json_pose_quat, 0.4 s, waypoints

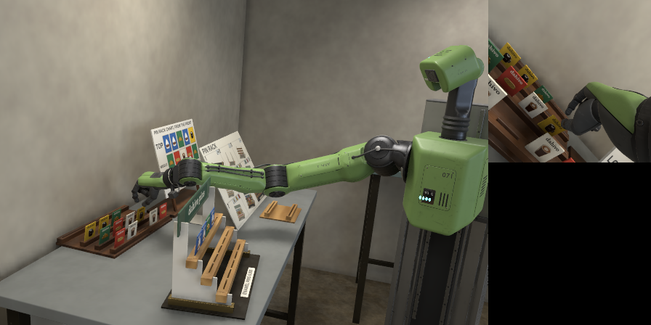R 440 -794 89, -14 -49 -86, 41 -82 40, 0, tips 20 41 124, 20 67 126, 5 34 76, -9 33 67. Base. Camera 1278 254 552, -77 -60 -23, -62 78 7
{"arm": {"position": [0.440, -0.794, 0.089], "rotation": [0.233, 0.947, 0.188, -0.119], "gripper": 0.000, "thumb": [0.020, 0.041, 0.124], "index": [0.020, 0.067, 0.126], "middle": [0.005, 0.034, 0.076], "ring": [-0.009, 0.033, 0.067]}, "base": [0.000, 0.000, 0.000]}

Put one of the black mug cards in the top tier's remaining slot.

{"arm": {"position": [0.440, -0.793, 0.085], "rotation": [0.232, 0.947, 0.188, -0.118], "thumb": [0.021, 0.040, 0.124], "index": [0.021, 0.067, 0.126], "middle": [0.005, 0.034, 0.077], "ring": [-0.009, 0.032, 0.067]}}
